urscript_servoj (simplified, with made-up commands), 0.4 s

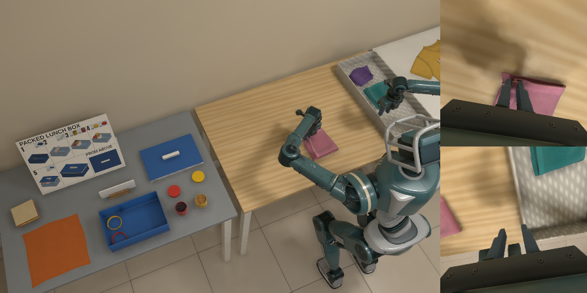R joints 126 49 -115 112 -68 85 -124, 411 -212 969, 1 0 -100, 1 -100 0, 32. L joints 91 34 -100 90 -88 80 -121, 502 148 824, 0 -2 -100, 6 -100 2, 13. Torso joints 299. Base. Camera -409 993 2601, 49 -19 -85, -38 -93 -1
right: servoj([2.1976, 0.8599, -2.0019, 1.9514, -1.1842, 1.4859, -2.1638])
right: rq_move(181)
left: servoj([1.5965, 0.5929, -1.7386, 1.5666, -1.5359, 1.4019, -2.1089])
left: rq_move(226)
set_torso([0.299])
set_base([0.000, 0.000, 0.0000])

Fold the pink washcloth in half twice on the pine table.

right: servoj([2.1975, 0.8590, -2.0016, 1.9499, -1.1836, 1.4860, -2.1644])
left: servoj([1.5946, 0.5916, -1.7392, 1.5665, -1.5381, 1.3994, -2.1080])
left: rq_move(242)
set_base([0.000, 0.000, -0.0003])
